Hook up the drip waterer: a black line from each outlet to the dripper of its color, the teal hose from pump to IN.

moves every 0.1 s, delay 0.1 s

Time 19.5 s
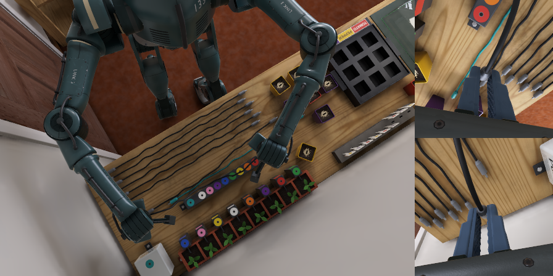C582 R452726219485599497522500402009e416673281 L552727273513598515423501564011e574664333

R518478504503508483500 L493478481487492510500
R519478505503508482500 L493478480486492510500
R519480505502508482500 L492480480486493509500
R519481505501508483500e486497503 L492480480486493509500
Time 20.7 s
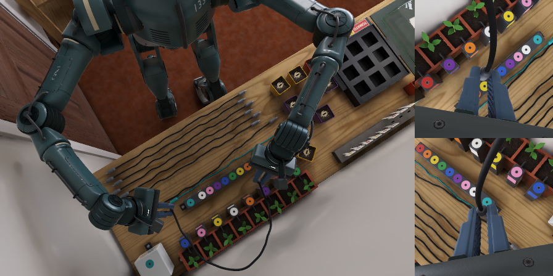C582 R479703228556582490483500401009e399675285 L541704246483586452406501534011e582661341

R538514513498516494500e500501500 L481499465490486503500
R534531511499516496500 L479508462493484502500
R526544507499514497500 L481523465496484501500
R518550505499511499500 L485536471497484500500
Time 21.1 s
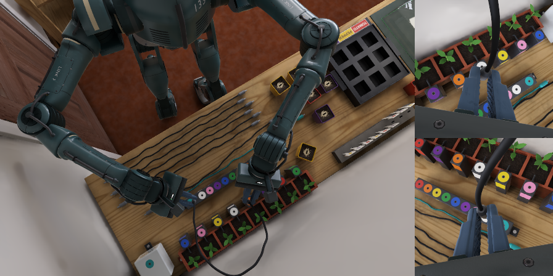C582 R495711233559577475461500408009e399675285 L532704231491578438401500514011e573661334

R512554504500509500500 L490546479498485500500e470517480
R508553502500509500500 L494549485499487500500e474520483
R505549501500508500500 L497546490500490500500e480521488
R503543501500506500500 L498541494500492500500
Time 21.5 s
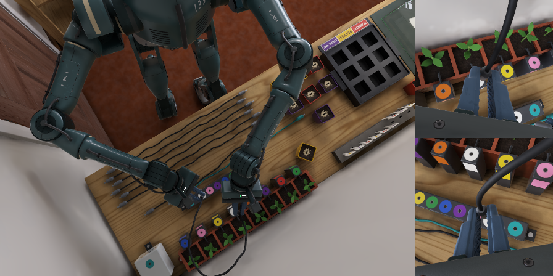C582 R500734234555577467449500414009e402683284 L528723222504576436400500494011e560668325

R502532500 L500531497
R501522500500501500500 L501522498
R500511500 L500511499
hold
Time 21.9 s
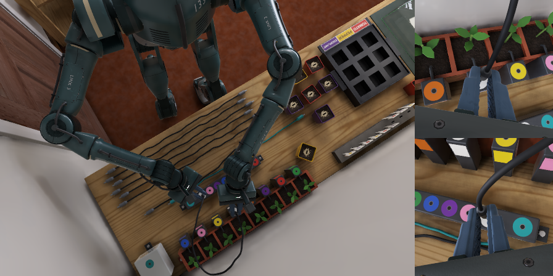C582 R501747234554577465445500416009e404689283 L528735221507576436401500489011e556676322

L500500501
hold
R500500500
hold
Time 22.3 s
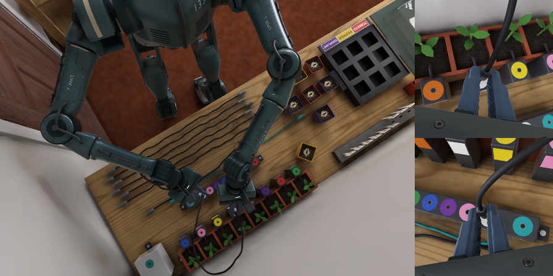C582 R500747234554577465445500416009e404689284 L528735221507576436401500489011e556676322

L500500500
R499503499 L500504501
R498505499 L501509501
R498506499 L501510501
R499505500 L501509500500499500500
R500506500 L500507500
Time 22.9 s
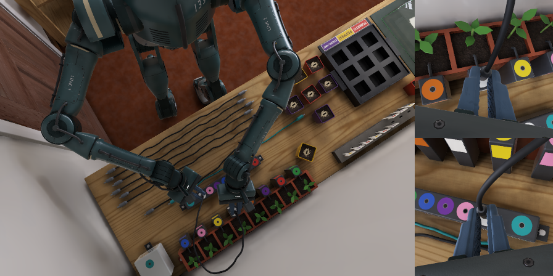C582 R500748234554577465445500416009e404690284 L528738221507576436401500489011e556678322

R500507500e503501499 L500507500501500500500
R500507500e502498499 L500507500
R500506500e503500499 L501508501
R500506500e501502500
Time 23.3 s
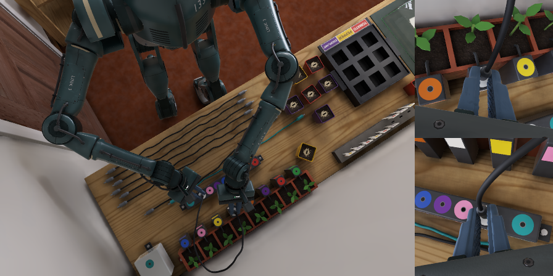C582 R500751234554576465445500416010e404690284 L528741221507577436401500488011e555679322

Re501502500
hold
hold
R500508500501500502500 L501508501
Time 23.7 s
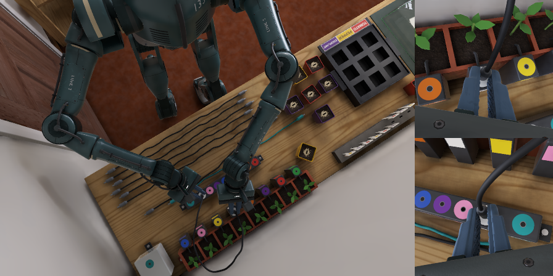C582 R500751234554576464445500416011e404691284 L528741221507576436401500488011e555680322

R500510500 L501510500502500500500
R500513500502500502500 L501513501503500500500
R500516500502500502500 L501517501504500500500
R500519500503500503500 L501520501505500500500
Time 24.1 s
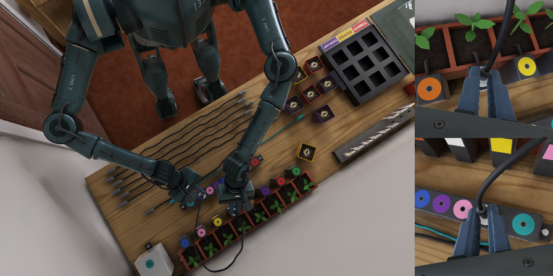C582 R500751234554577465445500416011e405691283 L528742221507576436401500489011e555680322

R499522500503500504500 L501522501
R499524500 L500524502505499500500
R498523501 L501523503505499500500
R498523501 L501524503
